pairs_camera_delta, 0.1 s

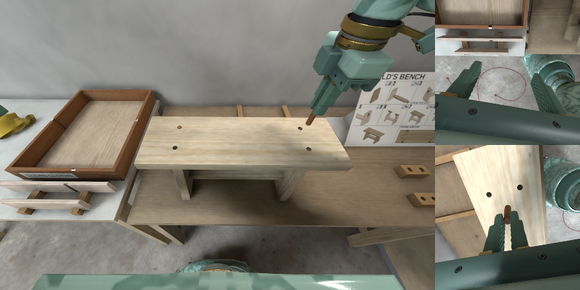R 214 -81 339, 0 61 79, -1 79 -61, 10. L -404 -65 263, 0 60 80, 97 18 -14, 77. Base. Head 0 52. Camera 1329, 0 -61 -79

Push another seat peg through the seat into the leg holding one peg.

R: position x=-56 y=-2 z=+0 rotation rx=-0.1 ry=-0.5 rz=+0.2 grip=-10 | L: position x=+0 y=+0 z=+0
